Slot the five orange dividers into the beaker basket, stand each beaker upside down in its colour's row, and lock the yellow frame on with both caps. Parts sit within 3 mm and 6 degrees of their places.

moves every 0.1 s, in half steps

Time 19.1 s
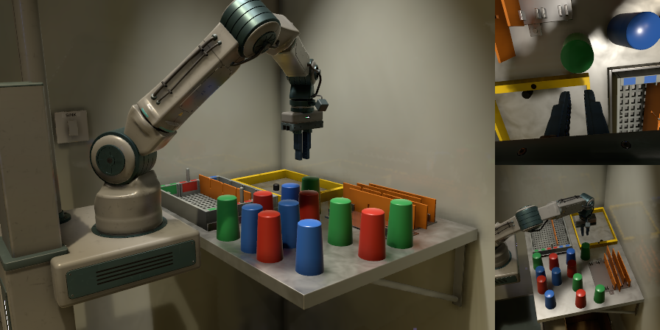C512 R538568575500600500417500444015e501484498

R610500468498502499500
R609500470
R608500468501502498500
R606500470
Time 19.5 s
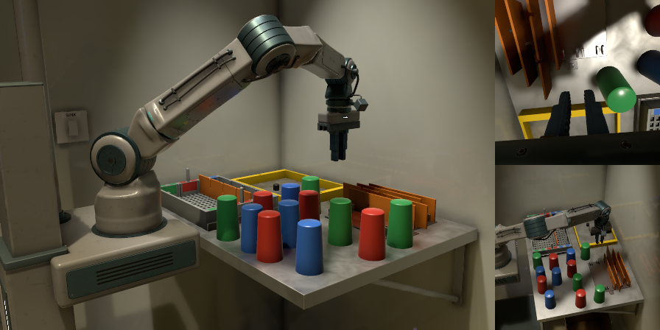C512 R564568567500600501416500446015e510496498

R603500470
R583502480
R558502485
R530500491
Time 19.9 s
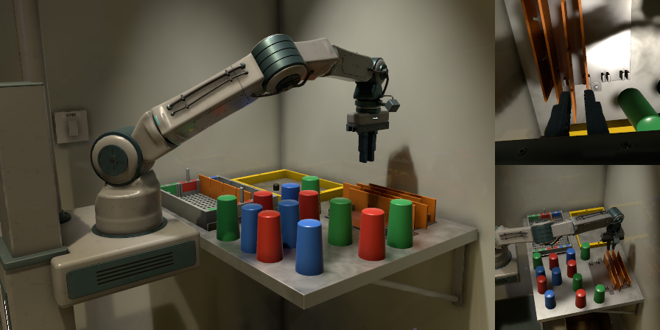C512 R578569564500600500416500446015e515502501

hold
hold
hold
hold
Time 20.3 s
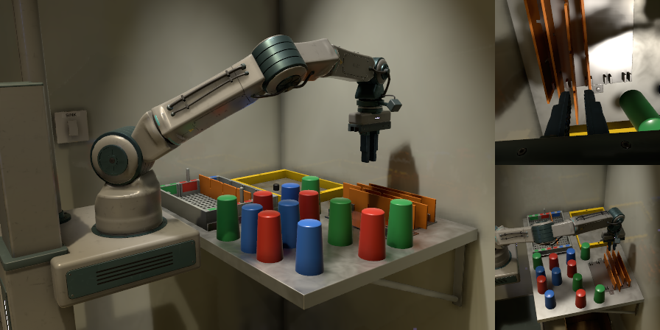C512 R578569564500600500416500445015e515503501

R509516492
R517536483
R528564471e513528493
R533580465
